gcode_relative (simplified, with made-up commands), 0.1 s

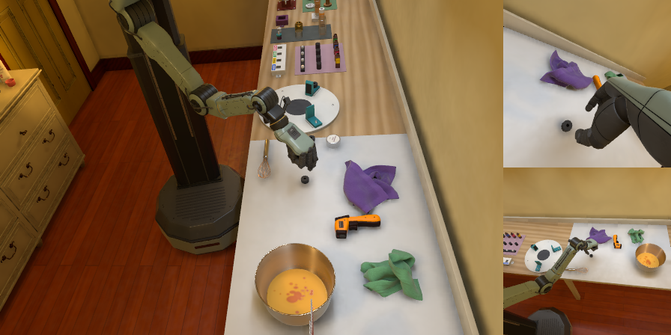R 632 501 92, 0 -2 -100, 74 67 -1, 28, tips 20 24 148, 20 90 150, 8 52 90, -14 48 80. Base. Camera 1621 335 1074, -72 -1 -70, 12 98 -14

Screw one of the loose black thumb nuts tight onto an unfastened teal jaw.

G91 G1 X0.4 Y-0.3 Z-2.1 A0.0 B0.0 C0.0 S28.8
M100 (index) -0.9 -0.7 -0.1
